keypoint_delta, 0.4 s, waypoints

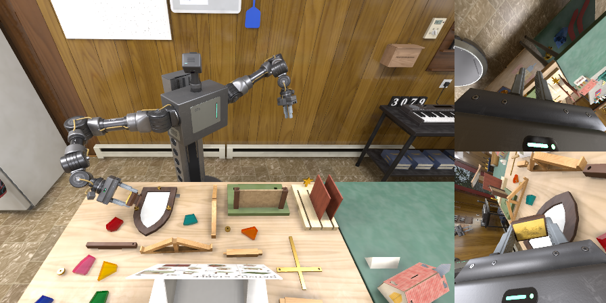R -412 740 603, 88 47 -7, -42 69 -58, 59. L 386 628 1155, 22 91 -35, 56 -41 -72, 21. Base. Camera 882, 1 62 79, 100 -1 0

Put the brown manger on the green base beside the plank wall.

R644488526497491517513493545 L500500500 B500500500
